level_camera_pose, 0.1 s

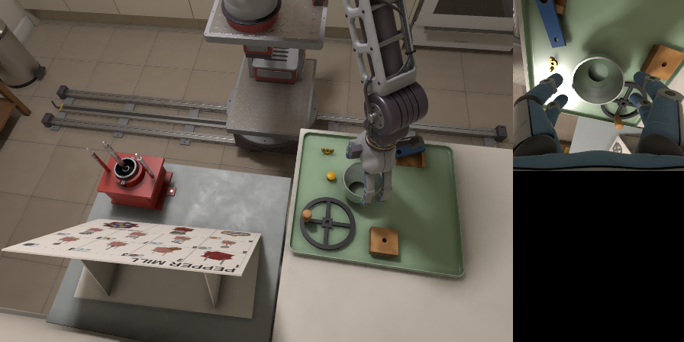R 199 736 366, 1 100 0, 14 0 -99, 103, tips 18 -60 147, 18 59 147, -18 60 147, -18 -60 147. Base. Camera 832, -6 88 46, 100 7 0
R550684342501600500514500401103t500500500i500500500m500500500r500500500 B500500500

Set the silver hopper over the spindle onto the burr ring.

R550685342501600500514500401104
